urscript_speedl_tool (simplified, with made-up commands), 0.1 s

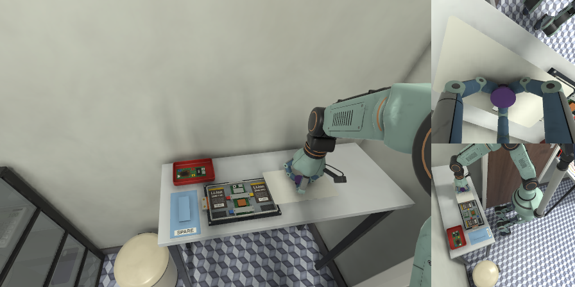R 275 543 386, 0 100 0, -99 0 -16, 21, tips 0 -18 131, 16 9 131, -16 9 131. Base. Camera 1390, 0 68 73, 100 0 0

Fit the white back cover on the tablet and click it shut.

speedl(in_tool([0.000, 0.228, 0.000, 0.02, -0.01, -0.04]), a=5)
rq_move(244)
set_thumb([0.000, 0.000, 0.000])
set_index([0.000, 0.000, 0.000])
set_middle([0.000, 0.000, 0.000])
set_base([0.000, 0.000, 0.00])
